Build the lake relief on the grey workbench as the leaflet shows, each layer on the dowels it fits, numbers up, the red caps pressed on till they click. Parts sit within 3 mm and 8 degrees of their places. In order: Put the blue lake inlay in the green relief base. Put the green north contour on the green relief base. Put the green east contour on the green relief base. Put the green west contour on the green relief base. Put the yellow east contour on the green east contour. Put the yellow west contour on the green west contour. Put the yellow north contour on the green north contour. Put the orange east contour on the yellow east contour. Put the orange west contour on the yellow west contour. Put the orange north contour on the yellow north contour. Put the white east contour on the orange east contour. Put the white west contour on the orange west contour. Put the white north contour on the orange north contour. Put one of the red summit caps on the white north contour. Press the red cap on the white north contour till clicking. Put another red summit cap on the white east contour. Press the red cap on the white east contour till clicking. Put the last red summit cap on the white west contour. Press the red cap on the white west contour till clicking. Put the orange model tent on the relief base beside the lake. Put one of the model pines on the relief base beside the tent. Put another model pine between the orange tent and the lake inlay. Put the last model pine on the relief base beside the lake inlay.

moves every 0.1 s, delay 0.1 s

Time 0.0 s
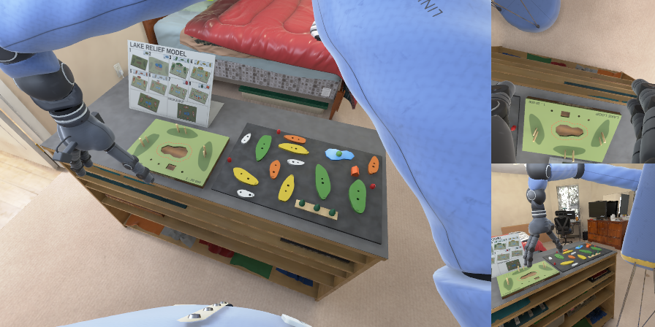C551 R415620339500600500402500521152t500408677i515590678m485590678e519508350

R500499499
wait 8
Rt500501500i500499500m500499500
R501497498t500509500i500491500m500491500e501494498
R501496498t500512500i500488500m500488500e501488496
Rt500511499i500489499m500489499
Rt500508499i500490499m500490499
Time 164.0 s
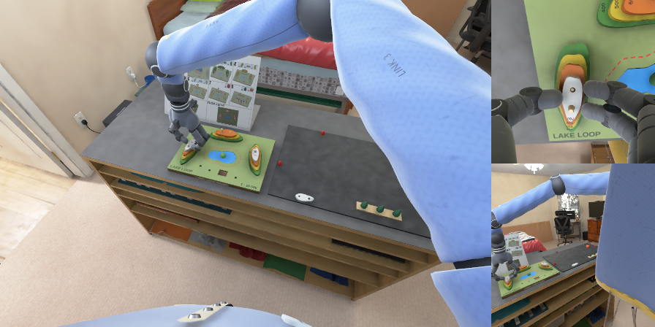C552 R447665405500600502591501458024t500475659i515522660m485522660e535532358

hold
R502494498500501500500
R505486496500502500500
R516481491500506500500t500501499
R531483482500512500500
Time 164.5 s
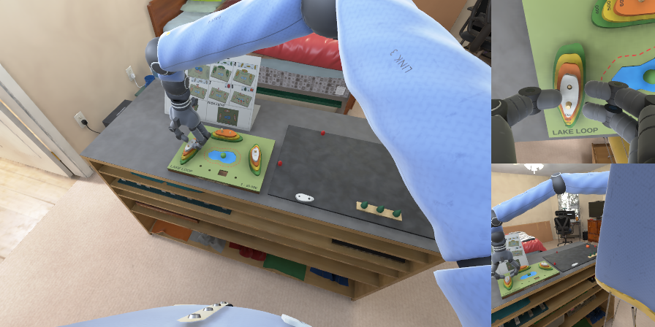C552 R449662404500600502590501456025t500475659i515523661m485523661e537531358

R544487476500516500500
R549492474500518500500
R549495474499518500500
R549498474498518499500
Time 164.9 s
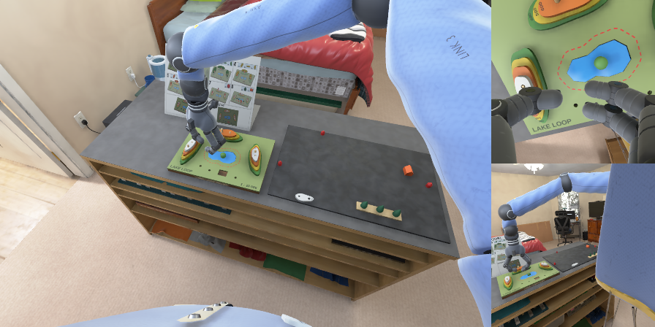C551 R464658396500600503579502439025t500476658i515523661m485523661e557527359

R548499474499519499500
R548499473499519499500
R548499473499519500500e550502492
R548499474499518500500
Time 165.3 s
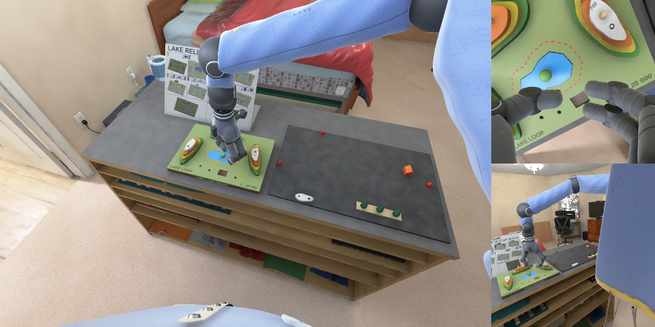C551 R487657384501600502557501418025t500476658i515523661m485523661e579528358

R548500474499518500500
R547500474498518499500
R547499474498519499500
R547499474499519499500e548503482
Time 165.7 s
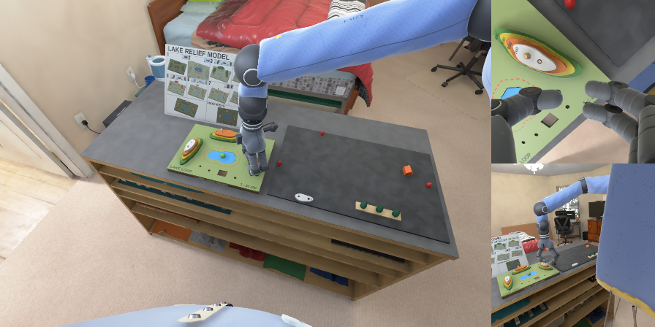C551 R507658373500600501533501405025t500476658i515523661m485523661e601529352

R548499474499518500500e548502479
R547499474499518500500e550500476
R548501474499518500500
R548503474499518499500
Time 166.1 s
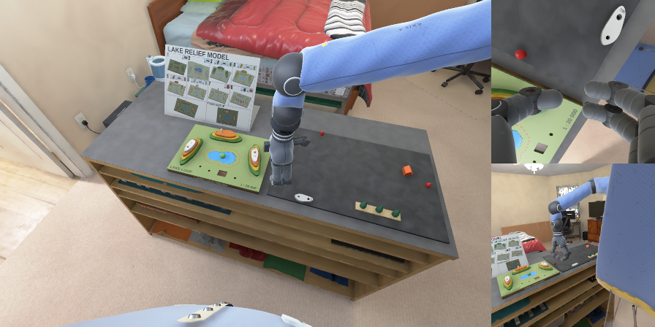C551 R528658362500600501506501400025t500476658i515523661m485523661e622530343

R545507475499518499500
R541514477500517500500
R530517483500514500500e531514479
R515516491499509499500
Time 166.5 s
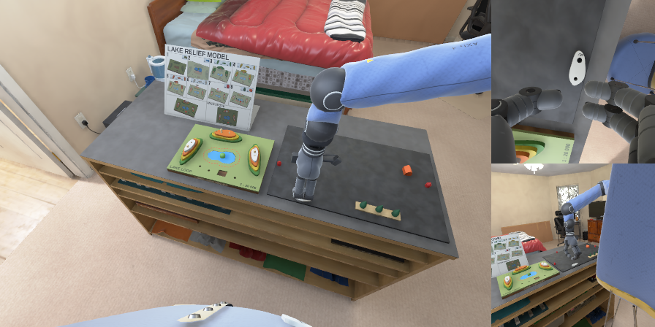C551 R546662352500600501480501402025t500476658i515523661m485523661e641534332

R504512497499504499500
R499506499
hold
hold
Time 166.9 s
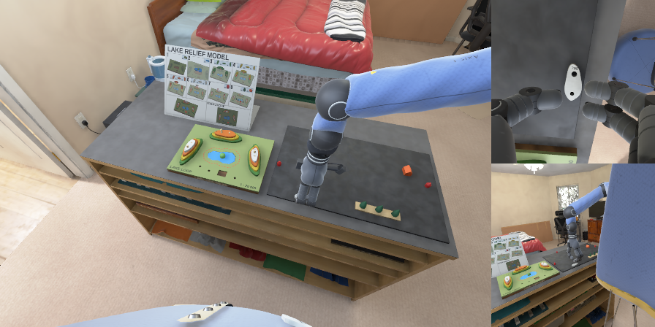C551 R549667350500600500475500403025t500476658i515523661m485523661e644538329

hold
hold
hold
R497499500
hold
